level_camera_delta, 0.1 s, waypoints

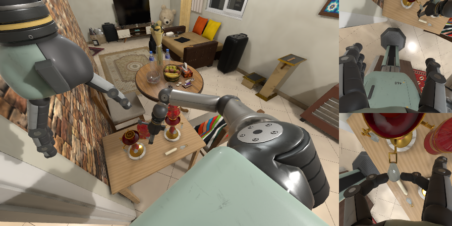R -116 673 400, -31 94 -12, -1 12 99, 21, tips 0 -22 129, 23 86 142, 0 16 131, -23 83 143. L -156 192 156, 0 100 0, 78 0 63, 126, tips 0 76 145, 23 -74 147, 0 -74 147, -23 -74 147. Base. Camera 863, 0 74 67, 100 0 0

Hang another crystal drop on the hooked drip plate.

R500501500501500500486t500504499i500506496m500495498r500500500 L501500500500500500500 B500500500
